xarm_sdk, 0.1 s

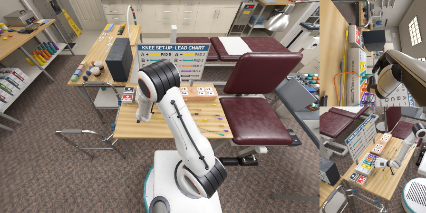R 644 253 119, 68 -42 -61, 67 69 27, 2, tips 24 49 155, 25 85 157, 9 61 105, -14 57 94, -31 56 83. Base. Head 0 54. Camera 14 158 864, 58 0 -81, 0 -100 0
arm.set_servo_cartesian([644.4, 252.6, 118.7, 156.2, 48.6, 117.6])
arm.set_gripper_position(15)
arm.move_thumb(24.2, 49.3, 154.7)
arm.move_index(25.3, 84.5, 156.5)
arm.move_middle(9.3, 61.4, 105.2)
arm.move_ring(-14.3, 57.3, 93.9)
arm.move_little(-30.9, 56.4, 83.5)
base.move(0.0, 0.0, 0.0)
head.move(0.1, 54.5)

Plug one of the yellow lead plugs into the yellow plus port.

arm.set_servo_cartesian([630.9, 251.5, 117.6, 154.4, 39.7, 119.3])
arm.set_gripper_position(12)
arm.move_thumb(24.3, 48.8, 154.8)
arm.move_index(25.1, 84.2, 156.3)
arm.move_middle(9.2, 61.6, 105.6)
arm.move_little(-29.9, 55.3, 83.9)
